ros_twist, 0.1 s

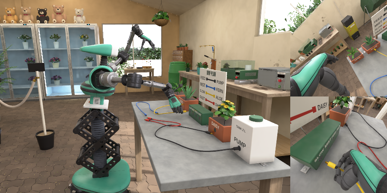R 619 -308 880, 39 17 -90, 3 -98 -17, 0, tips 18 36 106, 19 53 108, 7 45 63, -10 43 56, -22 42 50. L 451 205 1362, 0 0 -100, -100 0 0, 96, tips 15 12 123, 21 -106 124, 4 -106 125, -13 -107 122, -28 -104 102. Base. Camera 152 -1716 1324, 14 97 -21, 99 -14 -2

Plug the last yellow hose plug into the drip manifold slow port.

right_twist: {linear: {x: 0.000, y: 0.000, z: 0.000}, angular: {x: 0.00, y: 0.00, z: 0.00}}
right_gripper: {position: 0.000}
right_thumb: {thumb_x: 0.000, thumb_y: 0.000, thumb_z: 0.000}
right_index: {index_x: 0.000, index_y: 0.010, index_z: 0.000}
right_middle: {middle_x: 0.000, middle_y: 0.000, middle_z: 0.000}
right_ring: {ring_x: 0.000, ring_y: 0.000, ring_z: 0.000}
right_little: {little_x: 0.000, little_y: 0.000, little_z: 0.000}
left_twist: {linear: {x: 0.000, y: 0.000, z: 0.000}, angular: {x: 0.00, y: 0.00, z: 0.00}}
left_gripper: {position: 0.096}
left_thumb: {thumb_x: 0.000, thumb_y: 0.000, thumb_z: 0.000}
left_index: {index_x: 0.000, index_y: 0.000, index_z: 0.000}
left_middle: {middle_x: 0.000, middle_y: 0.000, middle_z: 0.000}
left_ring: {ring_x: 0.000, ring_y: 0.000, ring_z: 0.000}
left_little: {little_x: 0.000, little_y: 0.000, little_z: 0.000}
cmd_vel: {linear: {x: 0.000, y: 0.000}, angular: {z: 0.00}}
